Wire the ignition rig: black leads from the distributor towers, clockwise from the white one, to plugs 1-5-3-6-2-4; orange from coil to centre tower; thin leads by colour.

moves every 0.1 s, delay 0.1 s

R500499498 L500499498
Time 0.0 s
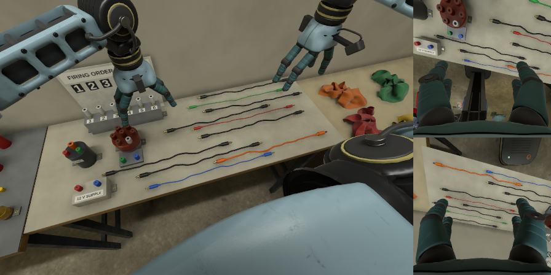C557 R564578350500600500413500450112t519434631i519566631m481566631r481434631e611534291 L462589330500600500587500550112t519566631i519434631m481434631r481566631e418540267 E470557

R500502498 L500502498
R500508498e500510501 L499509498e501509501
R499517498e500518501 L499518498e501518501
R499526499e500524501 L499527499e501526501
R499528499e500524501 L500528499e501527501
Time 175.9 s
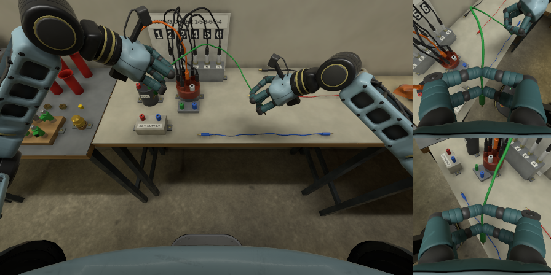C557 R535598347439571536552500586000t519495610i519507610m481506610r481495610e612579268 L479570339559571539555500416000t519506609i519493609m481492609r481508609e397577280 E500557

hold
hold
hold
hold
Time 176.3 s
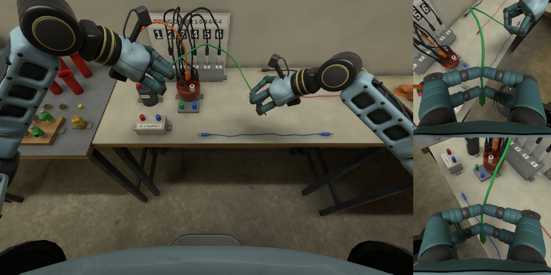C557 R535597347439571536552500586000t519495610i519507610m481506610r481495610e613579268 L479570339559571539555500416000t519506609i519493609m481492609r481508609e397576280 E500557

hold
hold
hold
R496500494501500501500 L500500501501499499500
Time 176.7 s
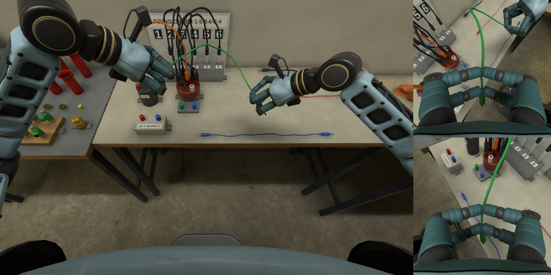C557 R535598347439571536552500586000t519495610i519507610m481506610r481495610e613579268 L479570339559571539555500416000t519506609i519493609m481492609r481508609e397576280 E500557

R491501489502500503500 L500502504502498497500
R481503481504500506500 L501505510505495494500
R470505477505500509500 L501510515507493491500
R458507483508503512500 L501517521507492490500
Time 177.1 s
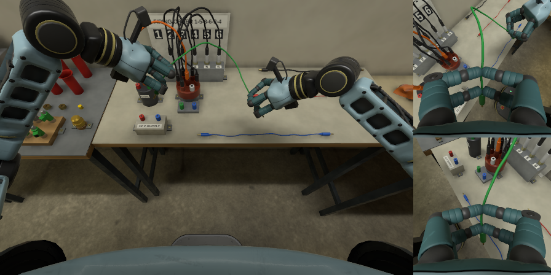C557 R532598344437568538552500586000t519495610i519507610m481506610r481495610e614580265 L479571340560568542557500418000t519506609i519493609m481492609r481508609e397578279 E500557

R449509495509506515500 L500524525507491491500
R449509509510508516500m500493495r500507495 L497529525506489493500
R454510518510509516500t500505496i500492494m500492494r500508494 L494532524506486494500
R467512522511507515500t500506495i500490493m500491493r500509493 L491529523507483493500
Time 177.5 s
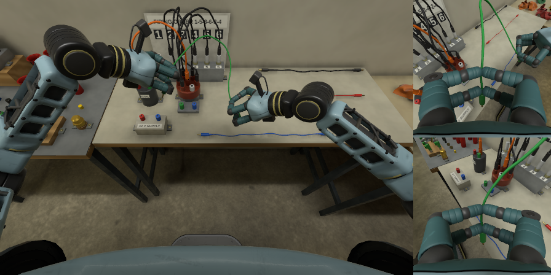C557 R517601342430554547556500583000t519495610i519507610m481506610r481495610e609588264 L479578349562558553565500424000t519506609i519493609m481492609r481508609e397584275 E500557

R479516521512505515500t500507495i500489492m500490492r500510492 L489524524509482492500
R490522522513502516500t500507494i500488491m500489491r500511491 L489518529512483491500
R495526523513501517500t500508493i500488490m500488490r500512490 L488514533513484491500
R495524524512502515500 L483513530513486492500
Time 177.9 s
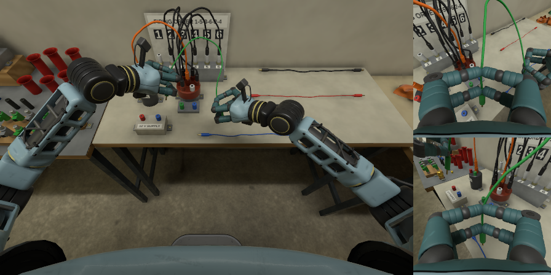C557 R507605350425534557561500579000t519495610i519507610m481506610r481495610e601597263 L476586358555547569579500438000t519506609i519493609m481492609r481508609e398591269 E500557

R490517522511504513500e494493519 L476512525512488493500
R485511521510506510500t500508494e493486529 L468512519512489494500
R479506521509509509500e481497525 L457513516513488493500
R471502523508513508500e469504525 L449513516515488493500
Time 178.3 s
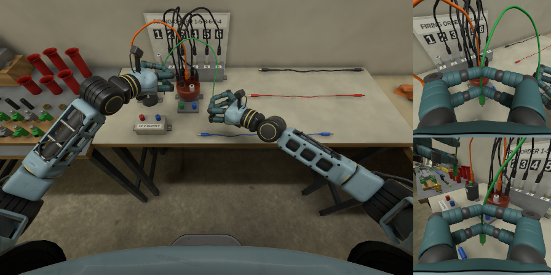C557 R503611357423513562563500578000t519496609i519507610m481506610r481495610e599595268 L468591368547532582587500450000t519506609i519493609m481492609r481508609e400596263 E500557

R461496527506517507500e458505529 L450511521516489493500
R454493530504520504500 L458507528516491493500
R452493531502521501500 L471504533514493494500
R453495528500519500500 L482503534511496496500
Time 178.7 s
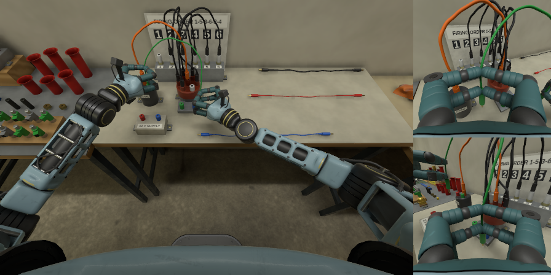C557 R492610367434500575575501566000t519496609i519507610m481506610r481495610e587596279 L452594376538513592592500462000t519506609i519493609m481492609r481508609e400600257 E500557

R460500522500514499500 L491503529508498497500
R468504516500509500500 L495503522505499498500
R478507509 L498503514503499499500
R486505505 L500502508
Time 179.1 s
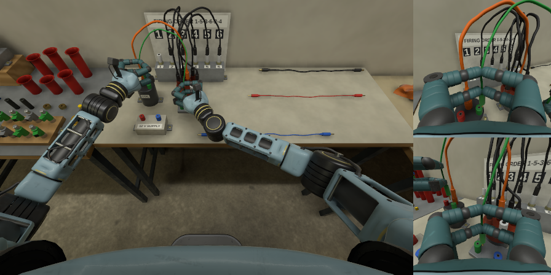C557 R478610376449500586586500551000t519496609i519507610m481506610r481495610e568596285 L447595386535501594594500465000t519506609i519493610m481492609r481508609e403599262 E500557

R494503502
Rt500506495i500491493m500491493r500509493 L501500501
Rt500504497i500493495m500494495r500506495
hold
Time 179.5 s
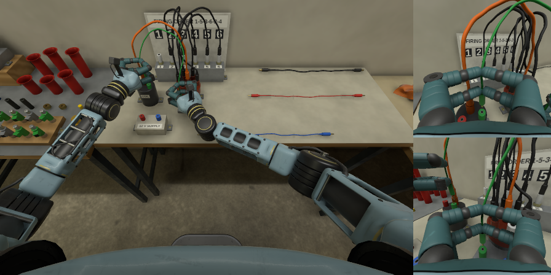C557 R474612378450500587587500550000t519496609i519507610m481506610r481495610e562596285 L446596389535500594594500465000t519506609i519493610m481492609r481508609e404599264 E500557

hold
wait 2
L502499499
R502498499 L503499499
hold
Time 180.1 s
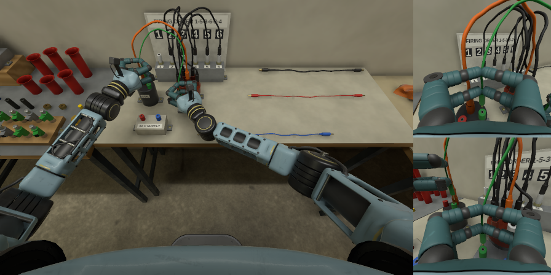C557 R474612378450500587587500550000t519495609i519507610m481506610r481495610e562596286 L446596389535500594594500465000t519506609i519493610m481492609r481508609e404599264 E500557

hold
L502499498
hold
hold
R501503498 L500501497
